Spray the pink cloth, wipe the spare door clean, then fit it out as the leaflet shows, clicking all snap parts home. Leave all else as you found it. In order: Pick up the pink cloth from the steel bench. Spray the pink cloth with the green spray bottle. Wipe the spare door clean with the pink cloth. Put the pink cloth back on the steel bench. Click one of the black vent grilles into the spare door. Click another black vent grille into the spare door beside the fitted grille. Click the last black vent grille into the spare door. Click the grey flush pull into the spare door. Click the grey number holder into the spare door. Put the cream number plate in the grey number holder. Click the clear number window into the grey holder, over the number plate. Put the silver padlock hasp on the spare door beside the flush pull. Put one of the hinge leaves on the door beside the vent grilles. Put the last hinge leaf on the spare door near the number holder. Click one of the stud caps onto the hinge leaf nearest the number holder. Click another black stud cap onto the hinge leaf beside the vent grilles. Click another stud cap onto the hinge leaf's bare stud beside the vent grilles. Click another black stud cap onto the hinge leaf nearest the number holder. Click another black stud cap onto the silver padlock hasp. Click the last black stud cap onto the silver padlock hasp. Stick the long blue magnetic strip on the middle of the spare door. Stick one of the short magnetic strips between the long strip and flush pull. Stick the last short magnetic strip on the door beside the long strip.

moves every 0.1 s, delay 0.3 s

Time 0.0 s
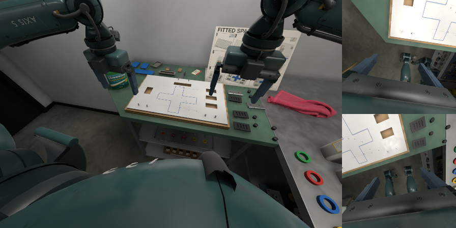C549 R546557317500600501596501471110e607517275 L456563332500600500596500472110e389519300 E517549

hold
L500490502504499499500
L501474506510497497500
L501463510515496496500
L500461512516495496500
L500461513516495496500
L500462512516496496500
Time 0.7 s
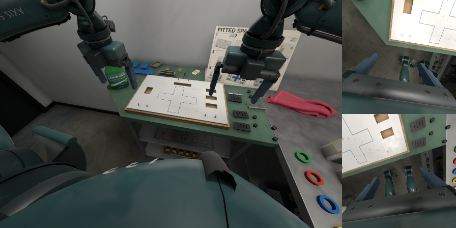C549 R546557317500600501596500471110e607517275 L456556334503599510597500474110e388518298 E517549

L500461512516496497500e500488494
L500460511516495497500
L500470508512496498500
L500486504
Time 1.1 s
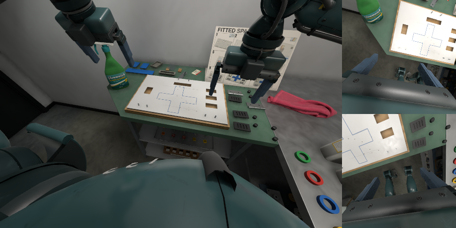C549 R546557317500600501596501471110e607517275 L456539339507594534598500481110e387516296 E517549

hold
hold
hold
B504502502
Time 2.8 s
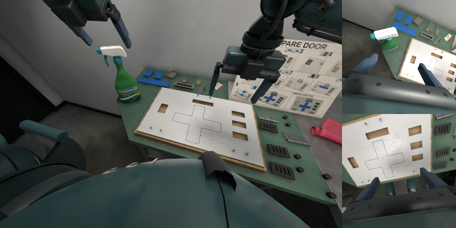C549 R546557317500600500596500471110e607517275 L456530342507589546599500485110e387512294 E517549

hold
hold
E492500
E469500
E436500
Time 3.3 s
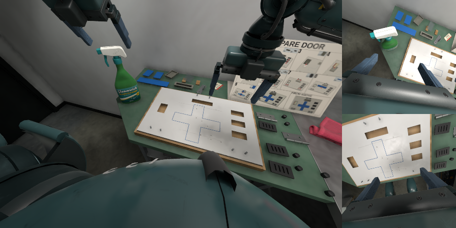C549 R546557317500600501596501471110e607517275 L456529342507588546599500485110e387512295 E517549

E402500
E378500
E369500
E378500
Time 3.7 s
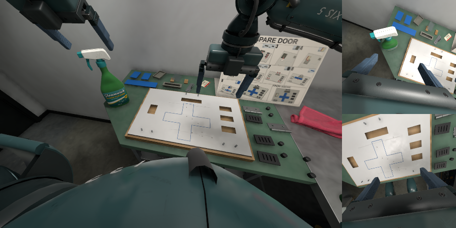C549 R532557323500600501599501486110e599517291 L439529334500588547600500500110e379512276 E508549

E402500
E438500
hold
hold
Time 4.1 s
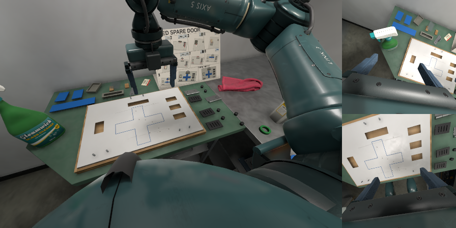C549 R481557326499600500592501538110e555517332 L395529288476588540586500551110e373512208 E478549

hold
hold
hold
hold
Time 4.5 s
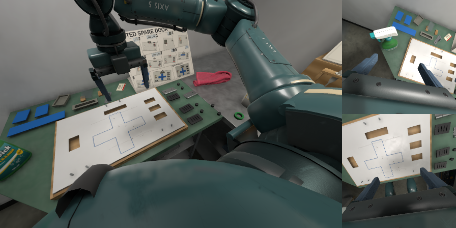C549 R466557321499600500585501552110e538517340 L388529271470589536577500564110e378512188 E469549

R515493515502507501490
R530487531504515502500
R539490540506519503500
R540498541506519502500
R540502542506518501500
R540504542506518501500
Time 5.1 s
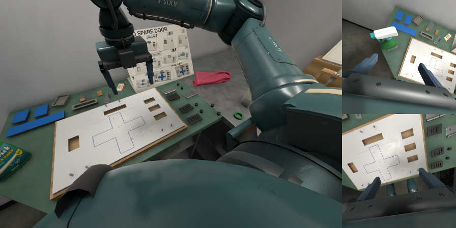C549 R472554328498600503590501543100e545516340 L388529271470589536577500564110e378512188 E469549

R541506542506518500500e536506493
R541507541506518500500e534504491
R541507541506518500500
R541508542506518499500
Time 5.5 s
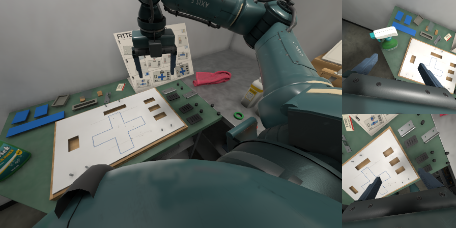C549 R489554345497599513598501517100e563519339 L388529271470589536577500564110e378512188 E469549

R541509542506518498500
R541509540506518498500
R541510540507518498500
R541511540507518498500
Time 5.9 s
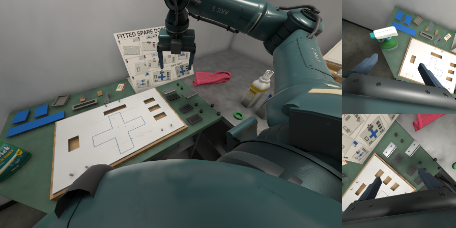C549 R506557363501598521600501491100e577522335 L388530271470588536577500564110e378512188 E469549

R541512540506518497500
R542512540506519497500
R541512539505518497500
R541514539505518497500e499502501
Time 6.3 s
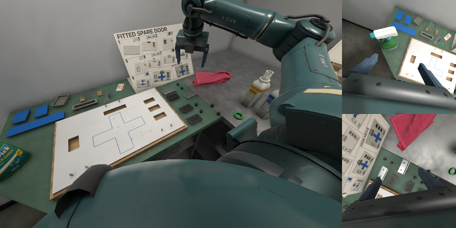C549 R524561381510595528593500464100e584526333 L388530271470588536577500564110e378512188 E469549

R540516538505518496500e495501503
R540517538506518495500
R537523535505518495500
R532527530504517496500
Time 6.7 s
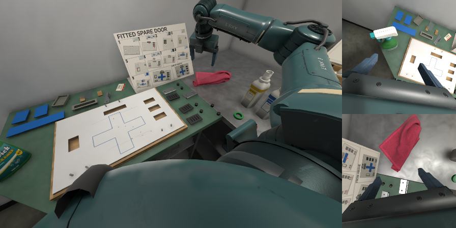C549 R544568400524592530578500438100e584528333 L388530271470588536577500564110e378512188 E469549

R519524518503510497500
R506517507
R498508501501500500500
R498503500
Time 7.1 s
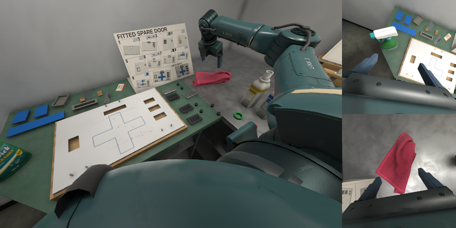C549 R558576413536589528561500421100e580530335 L388530271470588536577500564110e378512188 E469549

hold
hold
R508512508500505500500
R516525516500510500500
